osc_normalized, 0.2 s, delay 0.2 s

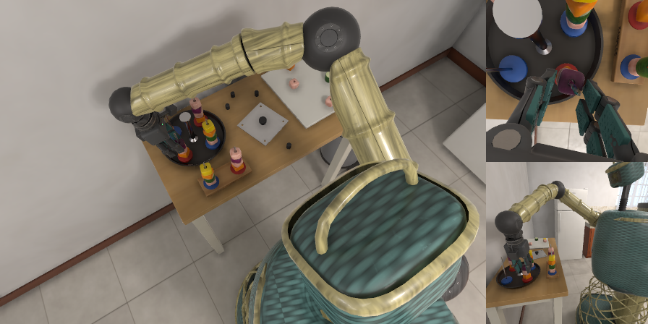R 554 321 104, 3 -22 -97, -99 -14 0, 40. Base. Camera 50 148 905, 44 -3 -90, -19 -98 -6

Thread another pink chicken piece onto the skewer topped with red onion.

[0.001, 0.000, 0.135, 0.000, 0.000, 0.000, 0.29, 0.000, 0.000, 0.000]
